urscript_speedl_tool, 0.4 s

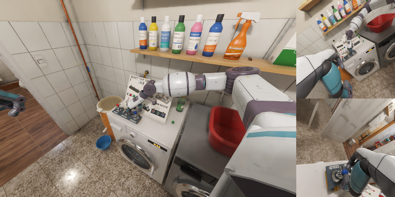R -103 540 545, -6 97 23, -97 0 -26, 5, tips 24 39 133, 27 73 134, 9 56 78. L -427 225 185, 0 100 0, -54 0 -84, 28, tips 24 -24 133, 25 -92 135, 9 -54 93. Base. Head -37 37. Camera 623, 0 60 80, 100 0 0

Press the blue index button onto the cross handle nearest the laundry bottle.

speedl(in_tool([0.005, 0.000, 0.020, 0.00, 0.00, 0.00]), a=5) # right
rq_move(255) # right
set_thumb([0.000, 0.000, 0.000]) # right
set_index([0.000, 0.000, 0.000]) # right
set_middle([0.000, 0.000, 0.000]) # right
speedl(in_tool([0.000, 0.000, 0.000, 0.00, 0.00, 0.00]), a=5) # left
rq_move(194) # left
set_thumb([0.000, 0.000, 0.000]) # left
set_index([0.000, 0.000, 0.000]) # left
set_middle([0.000, 0.000, 0.000]) # left
set_base([0.000, 0.000, 0.000])
set_head([0.00, 0.00])
